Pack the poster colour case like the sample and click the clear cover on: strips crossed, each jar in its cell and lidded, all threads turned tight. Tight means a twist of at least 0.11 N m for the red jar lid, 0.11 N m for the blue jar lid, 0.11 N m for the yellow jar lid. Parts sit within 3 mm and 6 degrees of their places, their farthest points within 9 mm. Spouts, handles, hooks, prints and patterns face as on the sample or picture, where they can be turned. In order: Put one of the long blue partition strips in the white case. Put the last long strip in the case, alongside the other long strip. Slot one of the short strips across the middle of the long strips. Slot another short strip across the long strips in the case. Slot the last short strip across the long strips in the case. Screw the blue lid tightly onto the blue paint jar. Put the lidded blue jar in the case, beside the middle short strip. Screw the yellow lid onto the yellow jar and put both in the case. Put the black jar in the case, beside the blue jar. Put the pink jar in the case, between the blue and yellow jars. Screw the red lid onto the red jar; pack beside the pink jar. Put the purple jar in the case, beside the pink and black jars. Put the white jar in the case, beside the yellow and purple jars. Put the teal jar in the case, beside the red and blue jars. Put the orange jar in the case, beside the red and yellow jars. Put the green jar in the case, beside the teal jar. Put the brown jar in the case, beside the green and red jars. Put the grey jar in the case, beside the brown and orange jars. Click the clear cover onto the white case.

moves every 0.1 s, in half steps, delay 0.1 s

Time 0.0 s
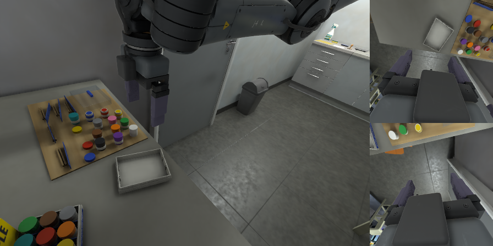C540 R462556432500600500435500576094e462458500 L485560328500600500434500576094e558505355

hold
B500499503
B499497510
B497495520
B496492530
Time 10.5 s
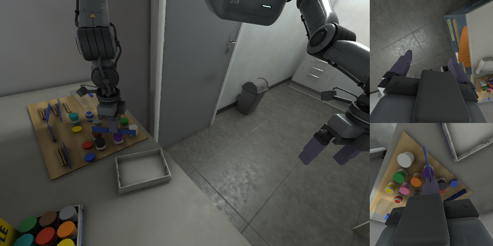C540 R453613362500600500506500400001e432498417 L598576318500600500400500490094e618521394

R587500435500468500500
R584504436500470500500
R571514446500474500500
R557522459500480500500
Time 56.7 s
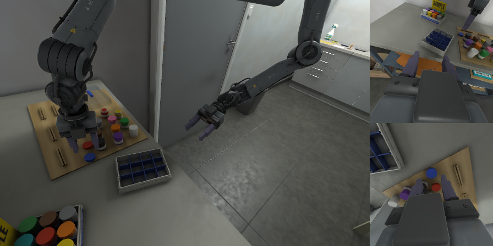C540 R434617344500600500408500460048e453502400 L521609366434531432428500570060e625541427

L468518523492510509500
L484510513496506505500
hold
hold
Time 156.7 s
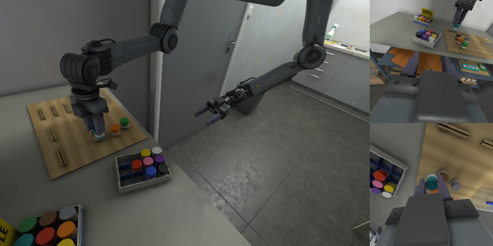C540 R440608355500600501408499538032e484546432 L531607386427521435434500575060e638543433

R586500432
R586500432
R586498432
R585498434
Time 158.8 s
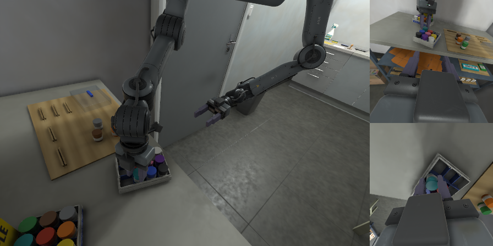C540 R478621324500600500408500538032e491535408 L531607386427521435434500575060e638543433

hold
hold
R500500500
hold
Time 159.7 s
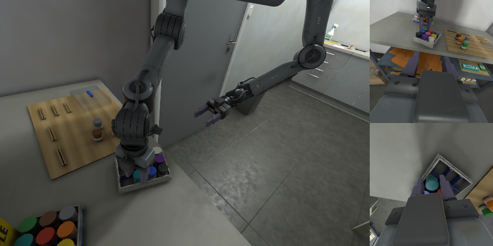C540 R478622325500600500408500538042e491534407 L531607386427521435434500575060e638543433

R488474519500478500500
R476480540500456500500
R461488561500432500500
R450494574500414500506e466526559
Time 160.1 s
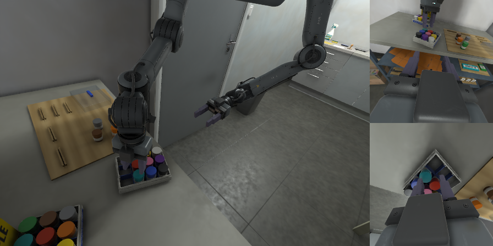C540 R475617330500600500401500515042e490539414 L531607386427521435434500575060e638543433

R445498581500408500500
R445500581501406498500
R445502581501406498500
R446502579500406500500
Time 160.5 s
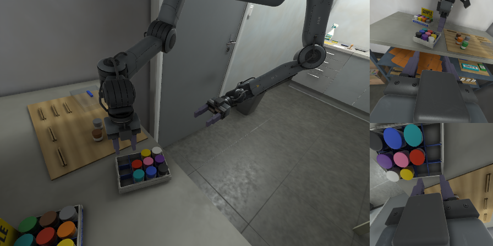C540 R463616348500600500415500447046e483544427 L531607386427521435434500575060e638543433

R445502581502406501500
R447502582502408501500
R449502578501410498500
R453502573501416498500
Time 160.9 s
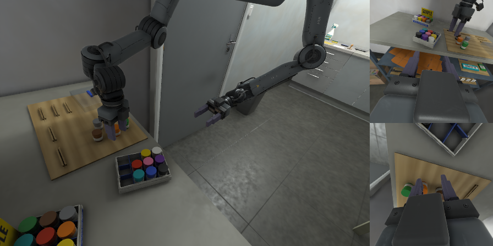C540 R451616366499600499471499404048e472544438 L531607386427521435434500575060e638543433

R466500555501438498500
R479500534500460500500
R492500514500480500500
hold
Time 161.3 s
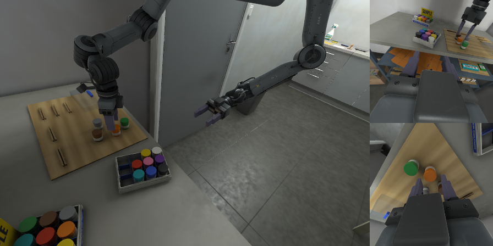C540 R444616376500600499513500401048e462541448 L531607386427521435434500575060e638543433

hold
hold
hold
R500510500
R500520500
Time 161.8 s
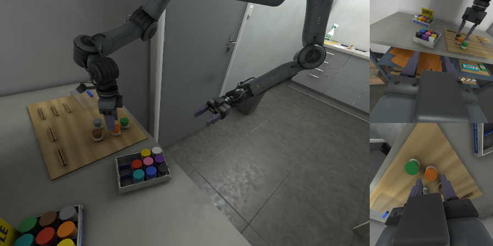C540 R444616376500600500513500401048e461540448 L531607386427521435434500575060e638543433

R500522500
R500518500500500500460
R500514500500500500460
R500508500500500500460
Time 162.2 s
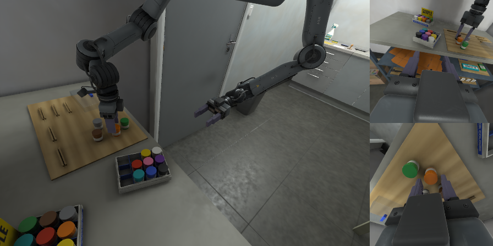C540 R444621376500600500513500401048e461540449 L531607386427521435434500575060e638543433

R500504500500500500460
hold
hold
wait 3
R500486500e507504499
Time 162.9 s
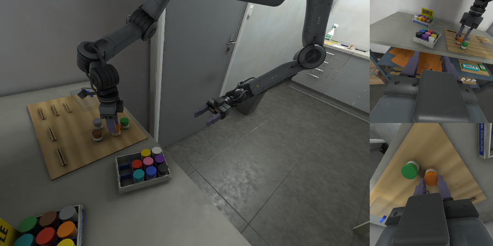C540 R444622376500600500513500401032e461540449 L531607386427521435434500575060e638543433

R501470498
R504458491499502502500e489492491
R506452487499504502500e435456489
R516456478501510498500e419438476
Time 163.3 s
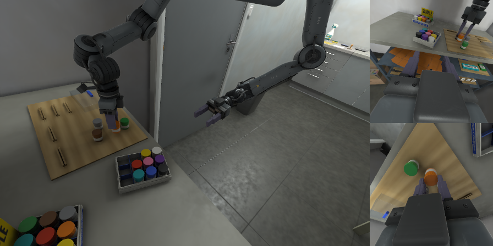C540 R445615375499600499512499401032e461540448 L531607386427521435434500575060e638544433

R533464464503520497500e444444454
R552476444501528498500e473460436
R556488435500532500500e494472428
R555496432500534500500e509478423
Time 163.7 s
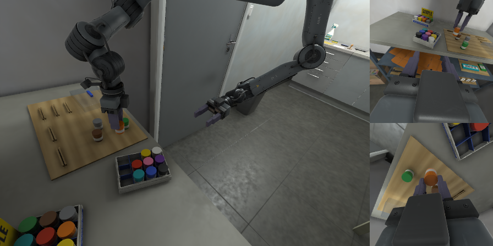C540 R454608366500600500496500400032e449529439 L531607386427521435434500575060e638543433

R556498431501534498500e520480424
R557500433501534498500e527484427
R554502436500532500500e537492435
R538506451499524502500
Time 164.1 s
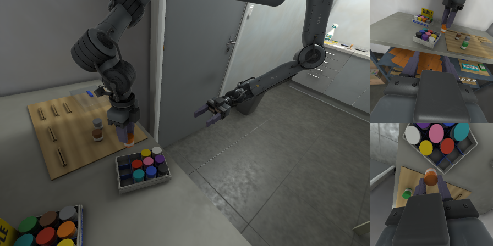C540 R466608351500600501470501405032e453525423 L531607386427521435434500575060e638543433

R523512473500512500500
R508514491500504500500
R502510496
R501504498498500499500
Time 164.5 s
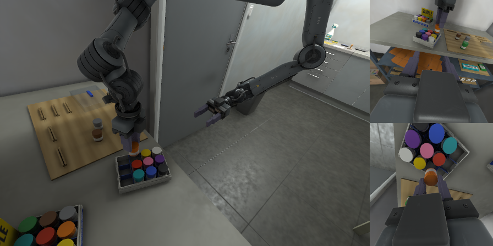C540 R470610345500600501462501408032e459525415 L531607386427521435434500575060e638543433

hold
hold
hold
hold
R502512501
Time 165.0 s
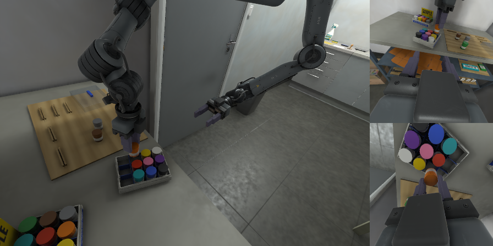C540 R470611345500600500462500408032e458525416 L531607386427521435434500575060e638543433

R503524499
R504532500
R503536499
R498534499
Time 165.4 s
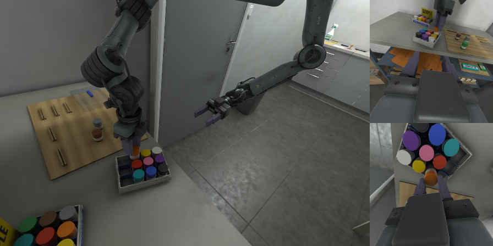C540 R471615345500600500462500408032e460526415 L531607386427521435434500575060e638543433

R498528499
R500518500
R502512501500500500510
hold
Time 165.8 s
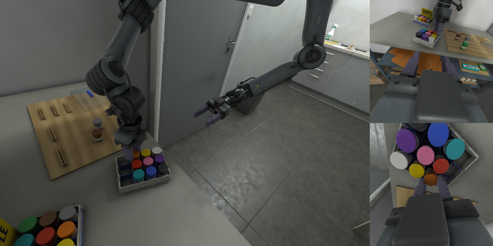C540 R471622345500600500462500408032e462527415 L531607386427521435434500575060e638543433

hold
hold
hold
hold
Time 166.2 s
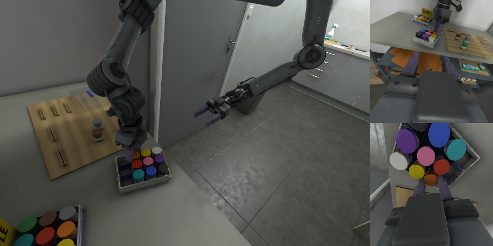C540 R471622345500600500462500408042e462527415 L531607386427521435434500575060e638543433

hold
hold
R500486500
R496474505
R486474529
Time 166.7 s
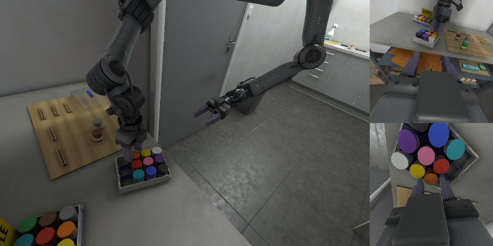C540 R471620345500600500462500408042e462527415 L531607386427521435434500575060e638543433

R475480557500500500506
R463490582
R457496595
R455500600
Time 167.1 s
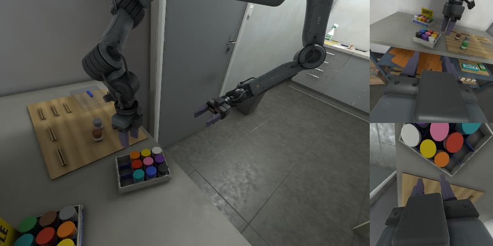C540 R464616359500600500462500408042e453527426 L531607386426521435434500575060e638543433

R455500598
R456502597
R459502591e457466579
R468500569
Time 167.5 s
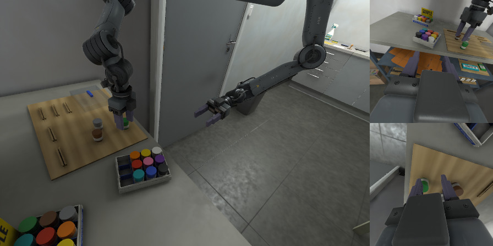C540 R454616380500600500462500408048e440521445 L531607386427521435434500575060e638543433

R478500545
R489500519
hold
hold
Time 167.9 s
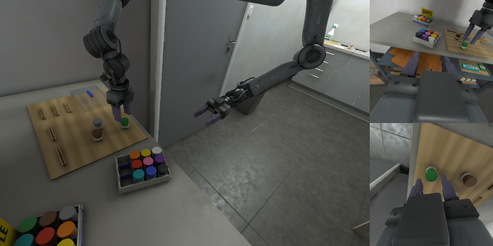C540 R451616389500600500462500408048e435516454 L531607386427521435434500575060e638543433

R500510500
R500518500
R501522498
R501520498500500500460
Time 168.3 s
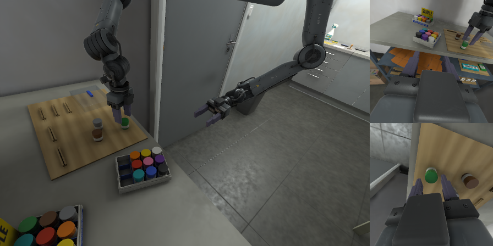C540 R451619389500600500462500408048e435517454 L531607386427521435434500575060e638543433

R499514502500500500460
R499508502500500500460
R500504500
hold
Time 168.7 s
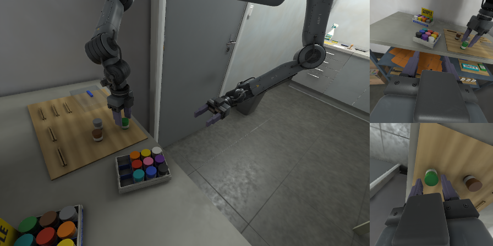C540 R450622389500600500462500408043e437519454 L531607386427521435434500575060e638543433

R501500498500500500464
R500500500
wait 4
R500484500
R501468498
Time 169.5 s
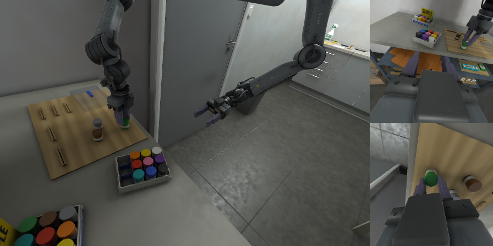C540 R451622389500600500462500408032e437519454 L531607386427521435434500575060e638543433

R499454493
R504450485
R512456457
R520470428e516514437
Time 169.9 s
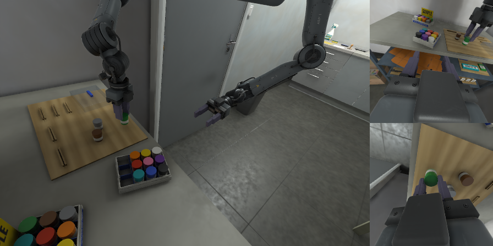C540 R451613387500600500462500408032e434515453 L531607386427521435434500575060e638543433

R528484410e522510414
R529492403e531508407
R526496400e545514411
R527500403
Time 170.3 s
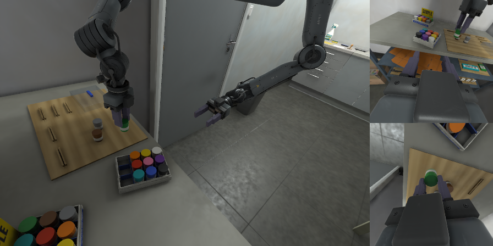C540 R456608369500600500462500408032e439518436 L531606386427521435434500575060e638543433

R529500403499500502500
R527498401
R527498401
R527500403
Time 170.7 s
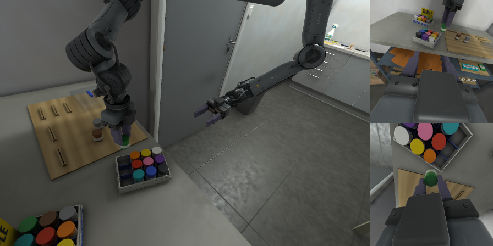C540 R462609347500600500462500408032e452520417 L531607386427521435434500575060e638543434

R525502406
R522502414
R515508441
R508512471e543484466
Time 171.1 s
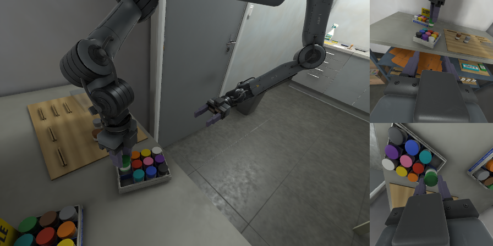C540 R468609327500600500462501408032e469513396 L531607386427521435434500575060e638543434

R501512492
R498508499
hold
R500502500
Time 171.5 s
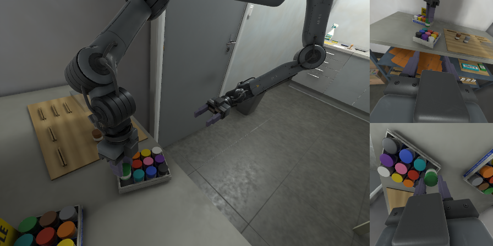C540 R469611323500600500462500408032e476511391 L531607386427521435434500575060e638544433

hold
hold
R501510498
R498522499
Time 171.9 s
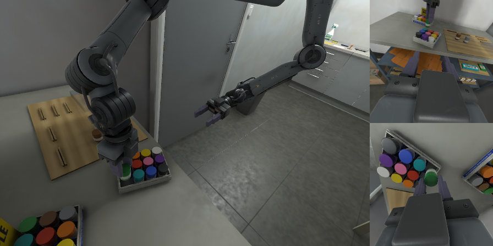C540 R469611323500600500462500408032e476511391 L531607386427521435434500575060e638544433

R501532498e525500491
R499538497e528498490
R500538500e519504495
R500530500e506516507
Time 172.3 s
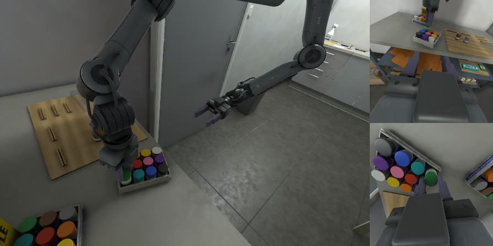C540 R469617323500600500462501408032e482510388 L531607386427521435434500575060e638543433

R499520502e499518513
R499512502500500500510e500514511
hold
R498502499
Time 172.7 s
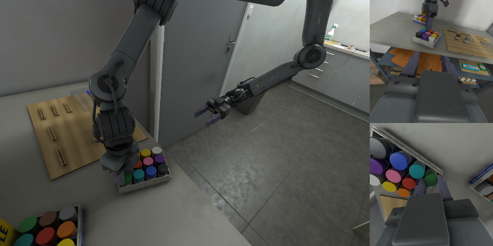C540 R469622323500600501462501408032e482513390 L531607386427521435434500575060e638543433

hold
hold
hold
R501486498e487510510
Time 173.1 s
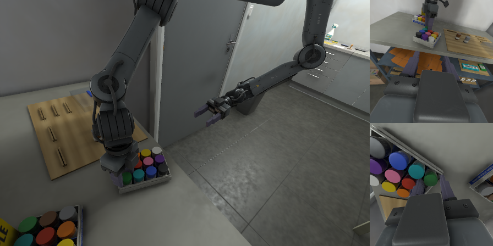C540 R469622323500600501462501408042e482513390 L531607386427521435434500575060e638543433

R497474503e471522527
R479474524e452534547
R460480548500500500506e435536559
R444488569
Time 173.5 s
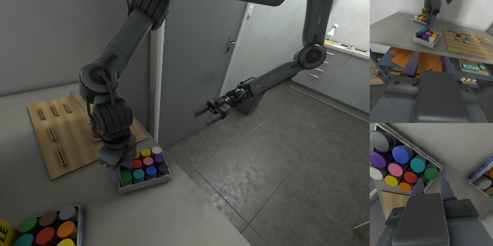C540 R466618326500600500462500408042e476518396 L531607386427521435434500575060e638543433

R436494579
R430500581
R430500581
R430500581
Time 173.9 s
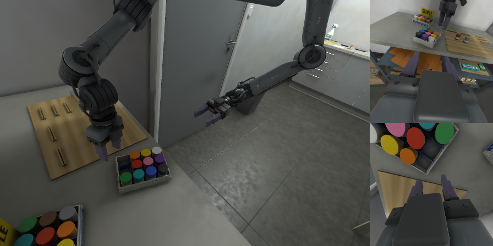C540 R452616343499600500462500408048e461525413 L531607386427521435434500575060e638544433

R430502581
R431502579
R436500573
R450500555
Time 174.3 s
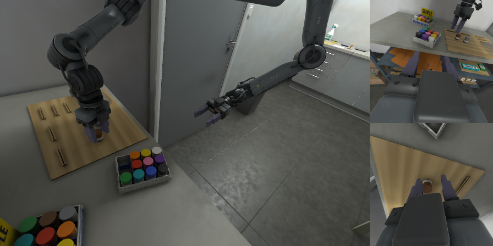C540 R436616361500600500462500408048e449525429 L531607386427521435434500575060e638544433

R469500537
R487500516
R496500505
hold
